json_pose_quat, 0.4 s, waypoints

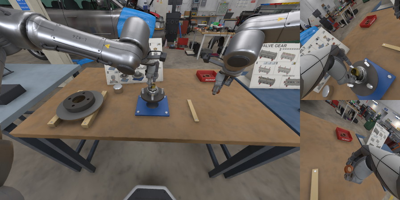R 547 -313 120, 0 0 -100, 77 -64 0, 26, tips 15 28 134, 26 69 135, 7 71 135, -11 47 60. L 561 2 150, 0 0 -100, -94 33 0, 24, tips 14 -21 135, 16 -76 135, 6 -47 79, -11 -43 71. Base. Camera 136 -1 414, 74 3 -67, 3 -100 0
{"right": {"position": [0.547, -0.313, 0.120], "rotation": [0.001, -0.907, -0.422, -0.001], "gripper": 0.026, "thumb": [0.015, 0.028, 0.134], "index": [0.026, 0.069, 0.135], "middle": [0.007, 0.071, 0.135], "ring": [-0.011, 0.047, 0.060]}, "left": {"position": [0.561, 0.002, 0.150], "rotation": [0.000, -0.577, 0.816, 0.003], "gripper": 0.024, "thumb": [0.014, -0.021, 0.135], "index": [0.016, -0.076, 0.135], "middle": [0.006, -0.047, 0.079], "ring": [-0.011, -0.043, 0.071]}, "base": [0.000, 0.000, 0.000]}

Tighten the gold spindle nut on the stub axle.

{"right": {"position": [0.548, -0.311, 0.120], "rotation": [0.001, -0.907, -0.422, 0.001], "gripper": 0.011, "thumb": [0.011, 0.044, 0.130], "index": [0.025, 0.062, 0.133], "middle": [0.006, 0.063, 0.132]}, "left": {"position": [0.547, -0.001, 0.148], "rotation": [0.000, -0.575, 0.818, 0.003], "gripper": 0.018, "thumb": [0.014, -0.027, 0.134], "index": [0.016, -0.075, 0.135], "middle": [0.006, -0.047, 0.080]}, "base": [0.000, 0.000, 0.001]}
